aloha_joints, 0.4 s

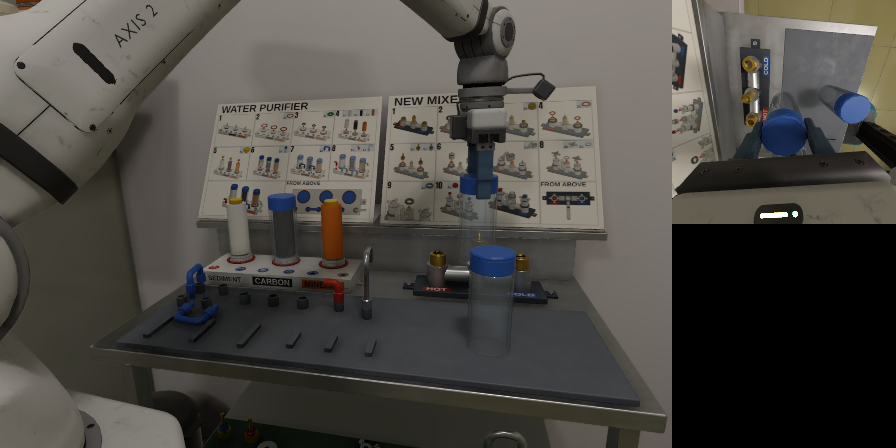R joints 29 42 69 0 69 -132, 635 -315 213, 0 0 -100, -97 -24 0, 57. Torso joints 508. Camera -92 -338 343, 91 33 -25, 33 -94 -4
[0.500, 0.732, 1.197, -0.006, 1.213, -2.308, 0.52, 0.508]

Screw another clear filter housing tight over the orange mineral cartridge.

[0.350, 0.674, 1.195, 0.003, 1.275, -2.508, 0.42, 0.508]
